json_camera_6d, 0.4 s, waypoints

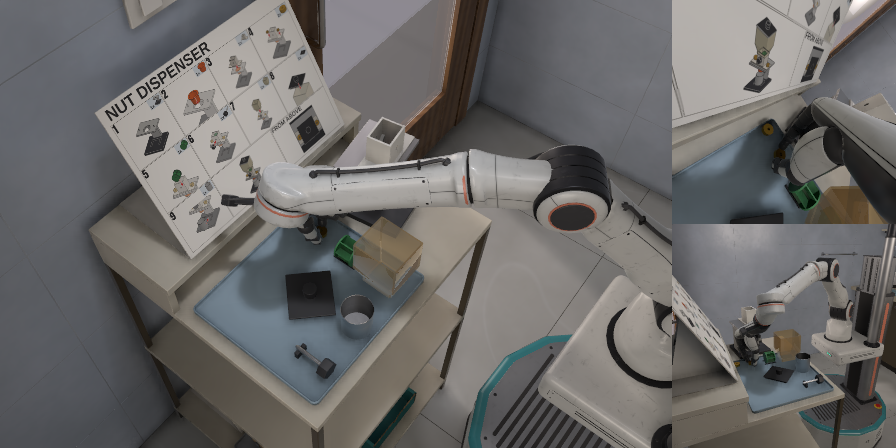R -32 7 1373, 12 61 78, 26 -78 57, 6, tips 22 46 176, 22 86 178, 9 62 97, -14 57 86, -30 57 78. Camera 1138, 0 -59 -81
{"arm": {"position": [-0.032, 0.007, 1.373], "rotation": [-0.957, -0.141, 0.252, 0.265, -0.776, 0.572], "gripper": 0.006, "thumb": [0.022, 0.046, 0.176], "index": [0.022, 0.086, 0.178], "middle": [0.009, 0.062, 0.097], "ring": [-0.014, 0.057, 0.086], "little": [-0.030, 0.057, 0.078]}}

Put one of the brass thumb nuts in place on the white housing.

{"arm": {"position": [-0.031, 0.004, 1.369], "rotation": [-0.958, -0.137, 0.251, 0.261, -0.777, 0.573], "gripper": 0.000, "thumb": [0.022, 0.056, 0.174], "index": [0.023, 0.077, 0.175], "middle": [0.010, 0.062, 0.091], "ring": [-0.015, 0.059, 0.081], "little": [-0.030, 0.059, 0.073]}}
